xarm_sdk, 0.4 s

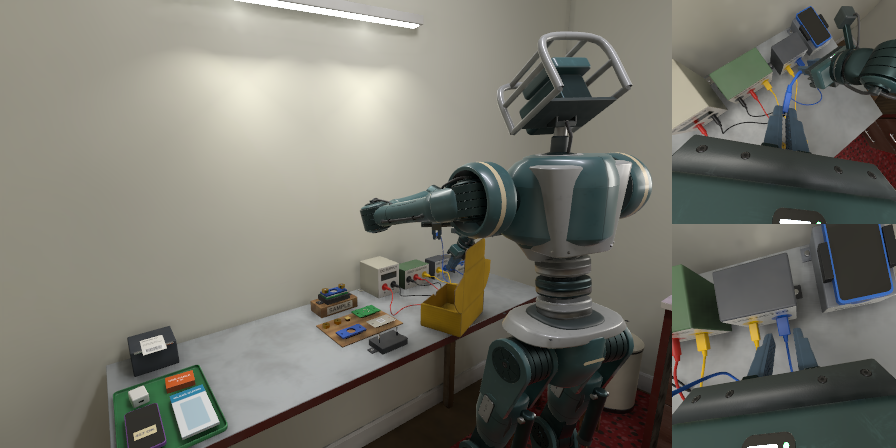R 638 -133 61, 47 14 -87, 28 -96 0, 27. L 528 15 241, 44 -31 -84, -53 -84 4, 7. Base. Camera -684 793 629, 93 -29 -23, -30 -95 -4
right.set_servo_cartesian([638.3, -132.9, 61.5, -179.7, -29.5, 15.9])
right.set_gripper_position(206)
left.set_servo_cartesian([528.3, 14.9, 241.5, 177.5, -32.5, -31.0])
left.set_gripper_position(52)
base.move(0.0, 0.0, 0.0)

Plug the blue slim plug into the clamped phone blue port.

right.set_servo_cartesian([586.8, -112.0, 131.7, -162.1, -25.7, 19.6])
right.set_gripper_position(229)
left.set_servo_cartesian([517.9, 18.4, 236.7, 189.4, -30.3, -60.5])
left.set_gripper_position(1)
